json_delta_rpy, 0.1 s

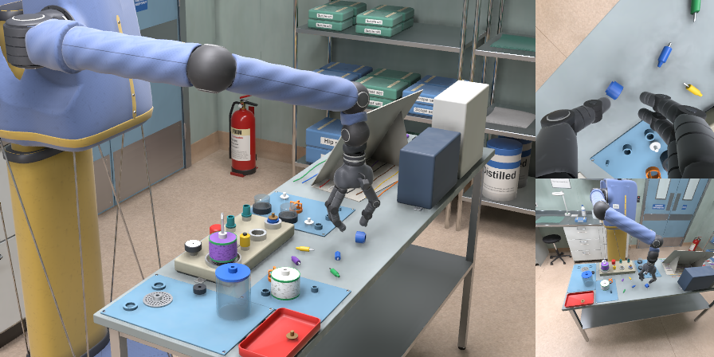R 878 127 25, 0 0 -100, -71 -71 0, 46, tips 0 -35 177, 15 34 178, -15 34 178. Base. Camera 1767 -1875 1052, -46 80 -38, 87 50 0

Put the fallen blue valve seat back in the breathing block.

{"arm": {"position": {"x": 2.1, "y": 0.5, "z": -0.2}, "rotation": {"roll": -0.1, "pitch": 0.6, "yaw": 3.4}}}
